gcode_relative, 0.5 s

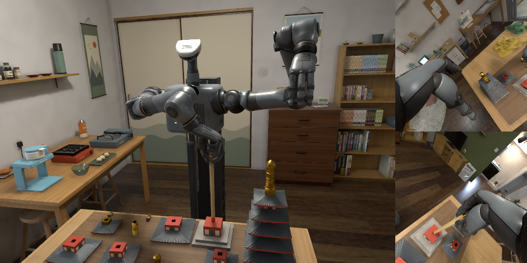R 518 237 332, 0 -1 -100, -38 93 -1, 5, tips 17 35 123, 25 59 125, 6 55 123, -13 41 58. L 497 504 545, 0 -1 -100, -100 0 0, 96, tips 17 13 122, 29 -106 123, 6 -107 125, -18 -107 121. Base. Camera 1344 505 681, -90 -34 -28, -34 94 -4

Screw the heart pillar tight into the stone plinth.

T1 G91 G1 X-1.3 Y1.0 Z-1.1 A-0.2 B-0.2 C-42.3 S0.0
T1 M100 (thumb) 1.3 6.4 -2.0
T1 M100 (index) -1.0 -3.2 -1.1
T1 M100 (middle) 0.0 -2.5 -0.8
T1 M100 (ring) -0.1 1.0 -0.9
